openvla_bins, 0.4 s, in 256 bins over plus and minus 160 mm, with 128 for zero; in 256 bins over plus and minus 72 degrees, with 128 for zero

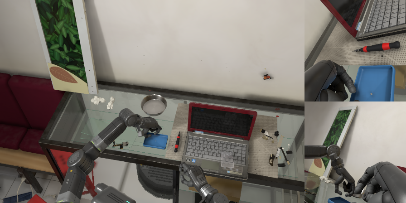R 123 317 1438, -60 0 80, -15 -98 -11, 6, tips 17 32 106, 18 62 107, 7 44 75, -10 40 66, -21 39 60. L 2 179 1698, 9 68 73, -90 37 -23, 5, tips 18 -32 106, 18 -62 108, 6 -43 74, -10 -40 66, -21 -39 60. Camera 1422, -5 -66 -75

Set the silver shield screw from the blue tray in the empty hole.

128 128 128 128 128 128 16 128 128 128 128 128 128 128 128 128 128 128 128 128 128 128 133 132 137 130 128 133 15 128 128 128 128 128 128 128 128 128 128 128 128 128 128 128
